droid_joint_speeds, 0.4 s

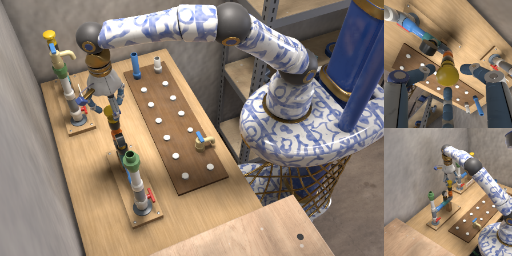R joints -8 42 -37 68 25 78 57, 602 -116 274, -1 1 -100, 11 -99 -1, 52, tips 0 -34 146, 29 17 146, -30 17 147. Torso joints 554. Base. Camera 681 648 1091, -25 -58 -78, -91 40 0

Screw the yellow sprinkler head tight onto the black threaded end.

[0.19, -0.06, 0.36, -0.03, -0.26, -0.04, -1.95, 0.64, 0.000, 0.000, 0.000, 0.000, 0.000, 0.000, 0.000, 0.000, 0.000, 0.000, 0.000, 0.000, 0.000]
